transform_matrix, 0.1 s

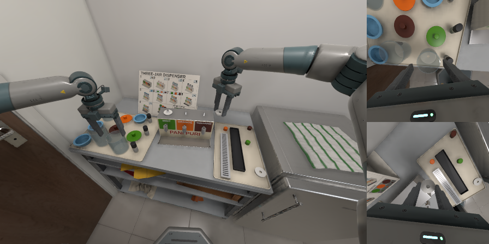R 668 -173 185, 0 0 -100, -83 -56 0, 47. L 537 371 132, 0 0 -100, 4 -100 0, 100. Base. Head 2 42. Camera 139 4 581, 74 3 -67, 4 -100 0
right matrix: 0.561 -0.828 0.001 0.668 -0.828 -0.561 -0.004 -0.173 0.004 0.001 -1.000 0.185; gripper: 0.047
left matrix: 0.999 0.043 0.002 0.537 0.043 -0.999 0.000 0.371 0.002 0.000 -1.000 0.132; gripper: 0.100
base: 0.000 0.000 0.000
head: 0.036 0.734

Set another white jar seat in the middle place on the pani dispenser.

right matrix: 0.617 -0.787 0.000 0.672 -0.787 -0.617 0.000 -0.110 0.000 0.000 -1.000 0.205; gripper: 0.043
left matrix: 0.999 0.043 0.002 0.537 0.043 -0.999 0.000 0.372 0.002 0.000 -1.000 0.132
